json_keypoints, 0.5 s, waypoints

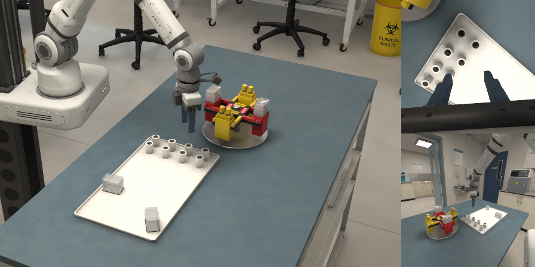R 550 -152 155, 0 0 -100, 53 -85 0, 52. Base. Camera 920 -1674 1093, -18 83 -53, 97 23 3
{"arm": {"points": [549.9, -151.6, 274.9, 530.9, -121.4, 154.8, 569.3, -182.4, 155.0]}, "base": [0.0, 0.0, 0.000]}

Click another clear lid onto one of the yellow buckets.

{"arm": {"points": [417.6, -291.0, 225.1, 415.4, -255.4, 105.0, 419.5, -327.3, 105.2]}, "base": [-0.1, 0.0, 0.000]}
